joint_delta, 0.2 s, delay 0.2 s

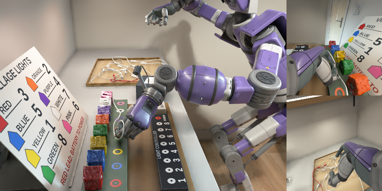R joints 152 70 -84 137 -111 75 -58, 500 -163 247, 41 58 -70, 82 -58 0, 35, tips 15 12 111, 15 81 112, 7 43 74, -10 40 66. L joints 87 63 -43 82 22 -69 119, 665 542 58, 69 2 -73, -4 -100 -7, 0, tips 20 -34 107, 19 -54 109, 7 -45 63, -10 -42 56. Torso joints 266. Base. Camera 617 1199 465, -4 -92 -40, -100 5 -1

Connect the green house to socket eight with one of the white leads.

R500498500498500500500501t499499500i500501500m500500499r500500500 L494494496493498506503499t501478486i505522483m500500500r500500500
